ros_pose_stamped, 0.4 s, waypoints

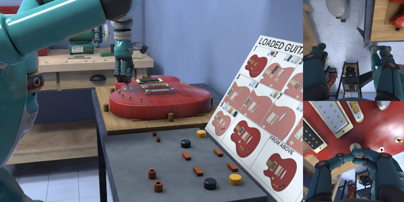R 437 103 926, 5 5 -100, -42 -91 -7, 0, tips 0 -7 129, 12 4 130, -12 4 129. L 340 417 1026, 1 0 -100, 0 -100 0, 126, tips 0 75 145, 12 -74 147, -12 -74 147. Base. Camera 366 -1059 1209, 13 95 -29, 99 -13 0
right_pose: {position: {x: 0.4371, y: 0.1034, z: 0.9262}, orientation: {x: -0.976, y: 0.215, z: -0.018, w: 0.032}}
right_gripper: {position: 0.0000}
right_thumb: {thumb_x: 0.0000, thumb_y: -0.0070, thumb_z: 0.1289}
right_index: {index_x: 0.0115, index_y: 0.0044, index_z: 0.1298}
right_middle: {middle_x: -0.0115, middle_y: 0.0042, middle_z: 0.1294}
left_pose: {position: {x: 0.3404, y: 0.4174, z: 1.0259}, orientation: {x: -1.000, y: 0.000, z: -0.003, w: 0.001}}
left_gripper: {position: 0.1261}
left_thumb: {thumb_x: 0.0000, thumb_y: 0.0751, thumb_z: 0.1454}
left_index: {index_x: 0.0115, index_y: -0.0741, index_z: 0.1465}
left_middle: {middle_x: -0.0115, middle_y: -0.0741, middle_z: 0.1465}
base: {forward: 0.0000, left: 0.0000, turn_left: 0.000}

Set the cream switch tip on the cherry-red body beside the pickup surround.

right_pose: {position: {x: 0.4397, y: 0.1027, z: 0.9276}, orientation: {x: -0.976, y: 0.215, z: -0.018, w: 0.032}}
right_gripper: {position: 0.0004}
right_thumb: {thumb_x: 0.0000, thumb_y: -0.0069, thumb_z: 0.1288}
right_index: {index_x: 0.0115, index_y: 0.0047, index_z: 0.1297}
right_middle: {middle_x: -0.0115, middle_y: 0.0044, middle_z: 0.1297}
left_pose: {position: {x: 0.3407, y: 0.4174, z: 1.0258}, orientation: {x: -1.000, y: 0.000, z: -0.003, w: 0.001}}
base: {forward: 0.0000, left: 0.0001, turn_left: 0.000}
